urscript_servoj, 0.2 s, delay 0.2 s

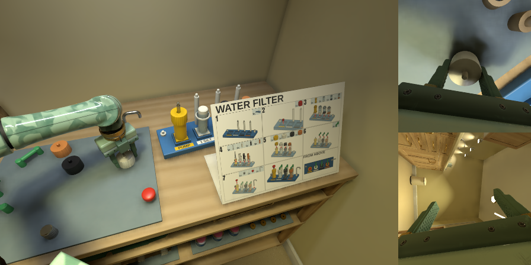R joints 5 21 -120 33 -64 109 -150, -191 -203 744, -79 54 29, 0 -47 88, 110. L joints 49 65 -61 99 99 -96 -57, 423 394 898, 0 1 -100, 89 -46 0, 55. Torso joints 386. Base. Camera 126 27 1426, 67 23 -71, 33 -94 0
servoj([0.0891, 0.3642, -2.0939, 0.5686, -1.1167, 1.9046, -2.6234]) # right
rq_move(0) # right
servoj([0.8564, 1.1383, -1.0597, 1.7329, 1.7304, -1.6777, -0.9943]) # left
rq_move(128) # left
set_torso([0.386])
set_base([0.000, 0.000, 0.0000])

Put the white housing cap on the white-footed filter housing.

servoj([1.0791, 1.0582, -1.0884, 1.7368, 1.9229, -1.9342, -0.4973]) # left
rq_move(147) # left
